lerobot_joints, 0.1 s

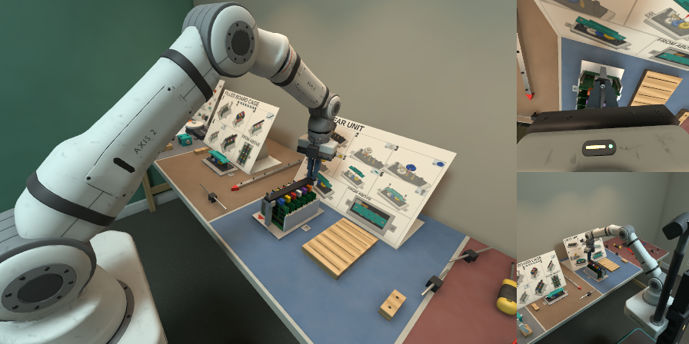R joints -8 46 75 0 60 167, 705 91 129, 0 0 -100, 35 -94 0, 7. Torso joints 484. Base. Camera 171 -338 517, 51 70 -51, 82 -58 3
{"j1.pos": -8.0, "j2.pos": 45.6, "j3.pos": 74.5, "j4.pos": 0.1, "j5.pos": 59.8, "j6.pos": 167.2, "grip.pos": 7, "t1.pos": 484.4, "forward.pos": 0.0, "left.pos": 0.0, "turn_left.pos": 0.0}

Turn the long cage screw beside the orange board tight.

{"j1.pos": -8.0, "j2.pos": 45.7, "j3.pos": 74.5, "j4.pos": 0.1, "j5.pos": 59.7, "j6.pos": 167.2, "grip.pos": 16, "t1.pos": 484.3, "forward.pos": 0.1, "left.pos": 0.0, "turn_left.pos": 0.0}
